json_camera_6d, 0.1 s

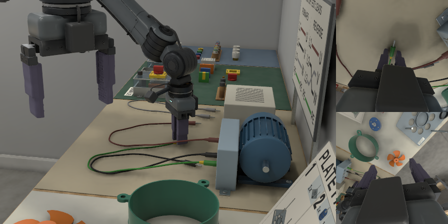R -135 -17 643, -2 94 35, -81 19 -55, 94. L 32 69 1229, 0 94 35, 35 33 -88, 23. Base. Camera 513, 1 -94 -35
{"right": {"position": [-0.135, -0.017, 0.643], "rotation": [0.581, 0.289, -0.760, -0.814, 0.189, -0.550], "gripper": 0.094}, "left": {"position": [0.032, 0.069, 1.229], "rotation": [0.938, -0.124, 0.323, 0.346, 0.329, -0.878], "gripper": 0.023}, "base": [0.000, 0.000, 0.000]}

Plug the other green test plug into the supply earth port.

{"right": {"position": [-0.135, -0.017, 0.643], "rotation": [0.581, 0.290, -0.760, -0.814, 0.190, -0.550], "gripper": 0.094}, "left": {"position": [0.031, 0.075, 1.231], "rotation": [0.937, -0.125, 0.325, 0.348, 0.329, -0.878], "gripper": 0.023}, "base": [0.000, 0.000, 0.000]}
